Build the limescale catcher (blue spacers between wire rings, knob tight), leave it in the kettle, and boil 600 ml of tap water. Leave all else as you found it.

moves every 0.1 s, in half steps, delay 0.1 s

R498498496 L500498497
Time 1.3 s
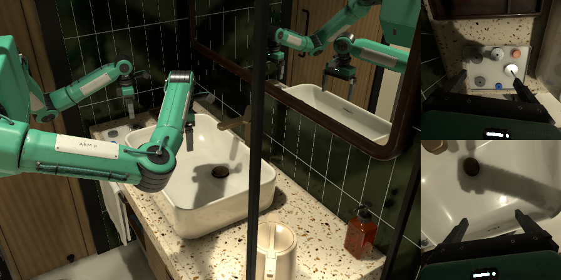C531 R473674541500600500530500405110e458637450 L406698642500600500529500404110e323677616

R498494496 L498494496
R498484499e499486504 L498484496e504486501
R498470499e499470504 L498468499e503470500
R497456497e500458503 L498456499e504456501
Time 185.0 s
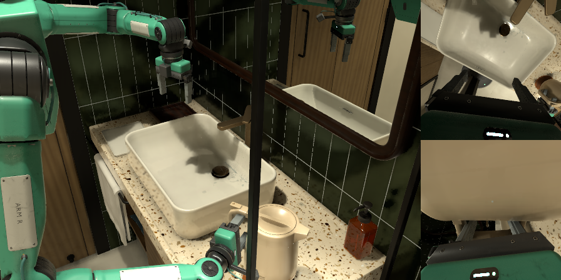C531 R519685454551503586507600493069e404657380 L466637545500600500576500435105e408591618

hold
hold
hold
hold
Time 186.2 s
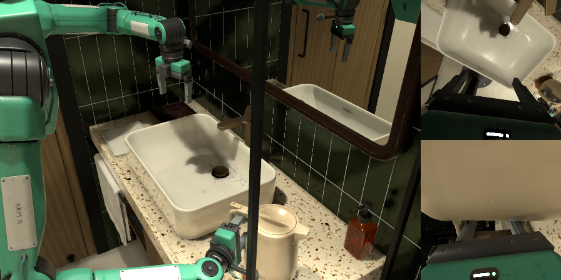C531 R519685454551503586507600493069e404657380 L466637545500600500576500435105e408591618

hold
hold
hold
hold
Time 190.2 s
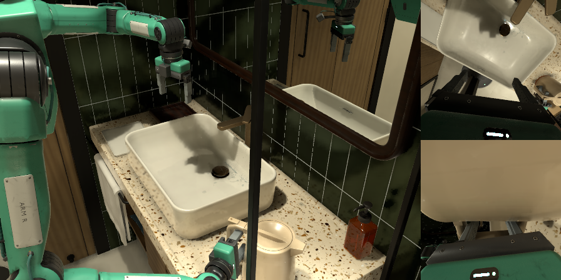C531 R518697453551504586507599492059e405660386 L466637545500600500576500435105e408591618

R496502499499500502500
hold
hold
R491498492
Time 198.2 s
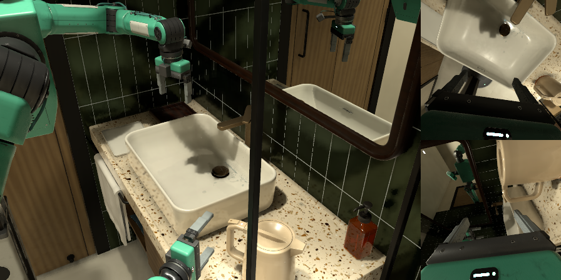C531 R494668428551500586500600500105e378641362 L466637545500600500576500435105e409591618

hold
hold
hold
hold
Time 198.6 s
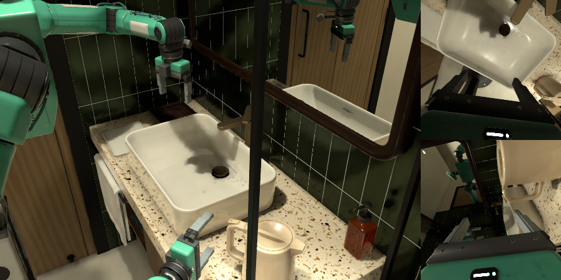C531 R494669428551500586500600500105e378641362 L466637545500600500576500435105e409591618

hold
hold
hold
hold
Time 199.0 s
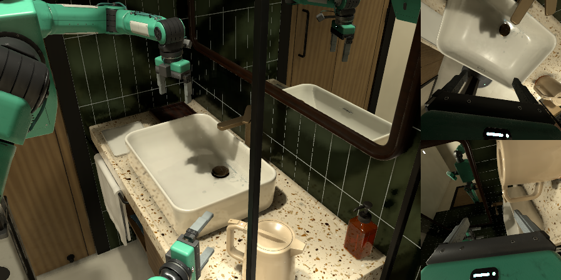C531 R494669428551500586500600500105e378641362 L466637545500600500576500435105e409591618

hold
hold
hold
hold
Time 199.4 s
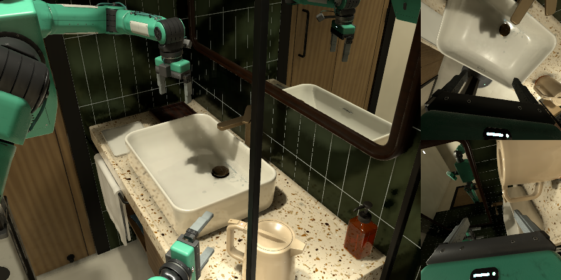C531 R494668428551500586500600500105e378641362 L466637545500600500576500435105e409591618

hold
hold
hold
hold
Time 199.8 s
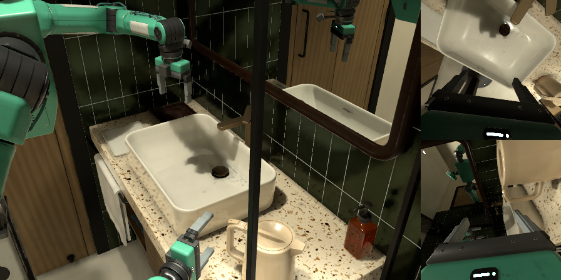C531 R494669428551500586500600500105e378641362 L466637545500600500576500435105e409591618

hold
hold
hold
hold
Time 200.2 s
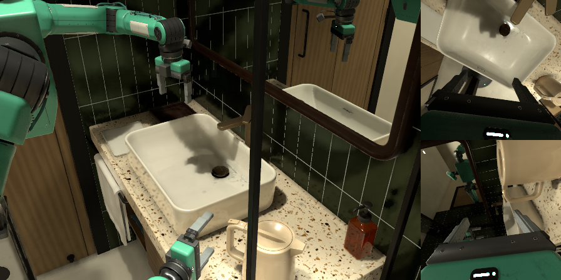C531 R494669428551500586500600500105e378641362 L466637545500600500576500435105e409591618

hold
hold
hold
hold
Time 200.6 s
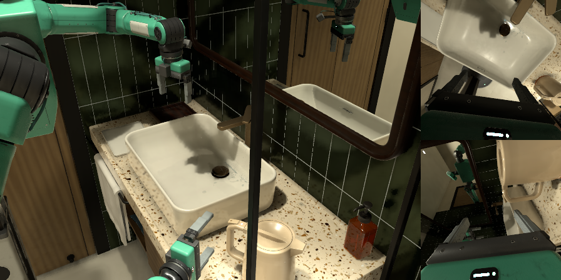C531 R494669428551500586500600500105e378641362 L466637545500600500576500435105e409591618

hold
hold
hold
hold
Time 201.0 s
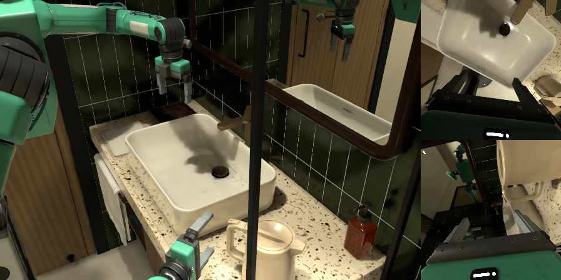C531 R494669428551500586500600500105e378641362 L466637545500600500576500435105e409591618

hold
hold
hold
hold
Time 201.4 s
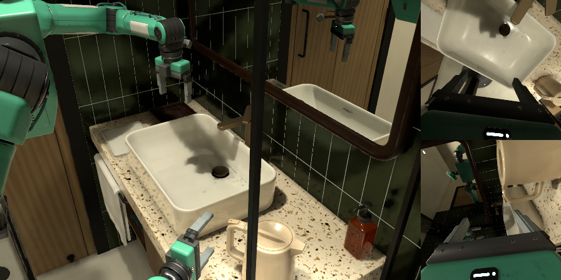C531 R494669428551500586500600500105e378641362 L466637545500600500576500435105e409591618

hold
hold
hold
hold
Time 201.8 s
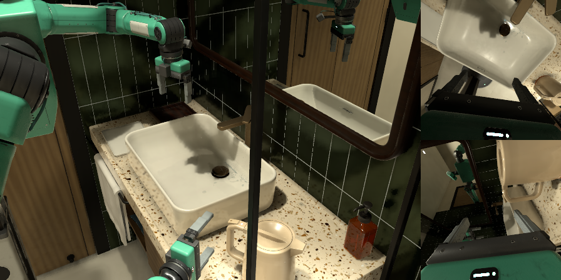C531 R494668428551500586500600500105e378641362 L466637545500600500576500435105e409591618

hold
hold
hold
hold
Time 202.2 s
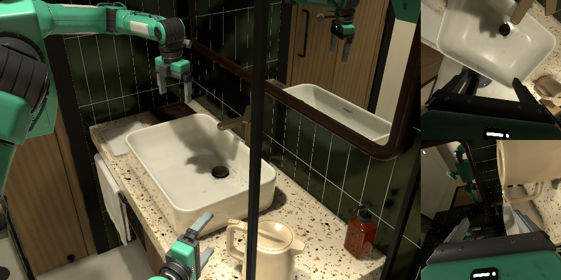C531 R494669428551500586500600500105e378641362 L466637545500600500576500435105e409591618

hold
hold
hold
hold
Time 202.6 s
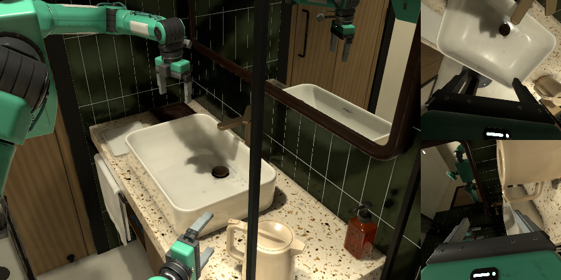C531 R494669428551500586500600500105e378641362 L466637545500600500576500435105e409591618

hold
hold
hold
hold
